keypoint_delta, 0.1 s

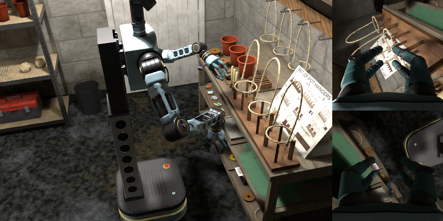R 179 1235 1334, 0 100 0, -97 0 25, 50, tips 19 -33 131, 19 33 132, -19 33 131, -19 -33 131. L 252 950 1602, 55 41 -73, -1 87 49, 19, tips 18 17 131, 19 -18 131, -19 -18 131, -19 18 131. Base. Camera 1931, -4 59 81, 100 7 0

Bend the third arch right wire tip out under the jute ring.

R499509519549479485538506445t500500500i500500500m500500500r500500500 L526496518493525520512535526t500500500i500500500m500500501r500500500 B500500500
